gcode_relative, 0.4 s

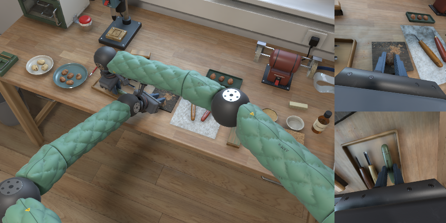R 1046 85 30, 9 -11 -99, -62 77 -14, 17. L 940 -67 24, 37 -74 -57, -89 -45 0, 23. Camera 168 241 1075, 54 -24 -81, -38 -92 2

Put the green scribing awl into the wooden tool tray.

T1 G91 G1 X1.3 Y0.1 Z-7.3 A-0.1 B0.1 C-0.5 S33.4
T2 G91 G1 X0.0 Y0.1 Z0.0 A0.0 B0.0 C0.0 S21.2
